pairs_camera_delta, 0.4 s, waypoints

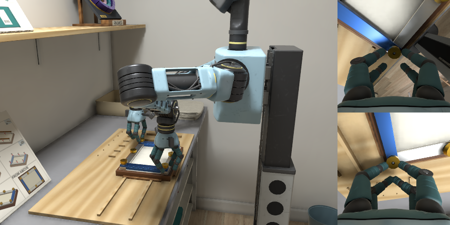R -143 112 1419, -1 96 29, -40 26 -88, 17, tips 17 -17 131, 19 16 130, -19 3 127, -19 -7 128. L -7 193 1147, 1 96 29, 91 -12 39, 32, tips 18 24 131, 19 -24 131, -19 -23 131, -19 23 131. Base. Camera 1403, 0 -96 -29

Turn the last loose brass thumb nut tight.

R: position x=+5 y=+1 z=-2 rotation rx=-0.1 ry=+0.1 rz=-0.5 grip=-15 thumb thumb_x=+2 thumb_y=+18 thumb_z=-7 index index_x=-3 index_y=-28 index_z=-15 middle middle_x=+0 middle_y=-17 middle_z=-10 ring ring_x=+0 ring_y=+18 ring_z=-10 | L: position x=+9 y=-2 z=+5 rotation rx=-0.1 ry=-27.6 rz=-8.3 grip=-25 thumb thumb_x=+0 thumb_y=-7 thumb_z=+0 index index_x=+0 index_y=+8 index_z=+0 middle middle_x=+0 middle_y=+7 middle_z=+0 ring ring_x=+0 ring_y=-7 ring_z=+0 | base forward=+0 left=+0 turn_left=+0.0
